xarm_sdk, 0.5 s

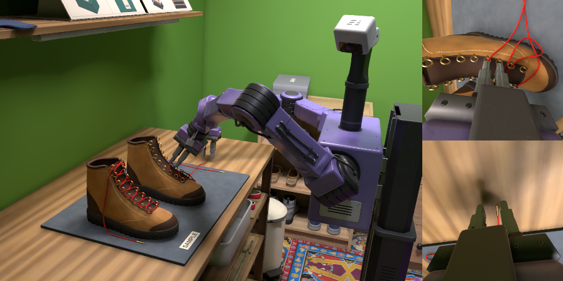R 591 -279 25, 1 0 -100, -100 2 -1, 30. L 577 81 134, 54 -2 -84, -84 2 -54, 12. Base. Camera 58 1267 671, 30 -89 -34, -94 -33 4
right.set_servo_cartesian([591.0, -279.4, 25.2, -179.7, -0.1, -91.3])
right.set_gripper_position(272)
left.set_servo_cartesian([577.1, 80.5, 134.4, -147.5, -0.3, -91.5])
left.set_gripper_position(109)
base.move(0.0, 0.0, 0.0)

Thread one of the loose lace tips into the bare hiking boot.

right.set_servo_cartesian([586.8, -248.5, 13.1, -180.4, 0.2, -94.4])
right.set_gripper_position(199)
left.set_servo_cartesian([577.2, 80.4, 134.3, -147.5, -0.3, -91.5])
